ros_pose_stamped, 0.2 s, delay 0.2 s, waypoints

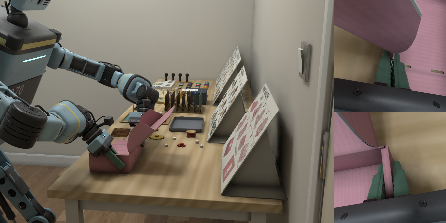R 494 -113 34, 69 4 -72, 6 -100 0, 11. L 516 94 39, 0 -65 -76, -100 0 0, 3. Base. Camera 830 -1365 533, -14 96 -24, 99 15 0
right_pose: {position: {x: 0.4937, y: -0.1127, z: 0.0337}, orientation: {x: -0.928, y: -0.026, z: -0.372, w: 0.010}}
right_gripper: {position: 0.0108}
left_pose: {position: {x: 0.5162, y: 0.0943, z: 0.0391}, orientation: {x: 0.664, y: -0.663, z: 0.242, w: 0.246}}
left_gripper: {position: 0.0026}
base: {forward: 0.0000, left: 0.0000, turn_left: 0.000}

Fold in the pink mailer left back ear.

right_pose: {position: {x: 0.4880, y: -0.1113, z: 0.0276}, orientation: {x: -0.931, y: -0.018, z: -0.365, w: 0.004}}
right_gripper: {position: 0.0009}
left_pose: {position: {x: 0.5170, y: 0.0948, z: 0.0387}, orientation: {x: 0.663, y: -0.665, z: 0.245, w: 0.240}}
left_gripper: {position: 0.0322}
base: {forward: -0.0002, left: 0.0000, turn_left: 0.000}
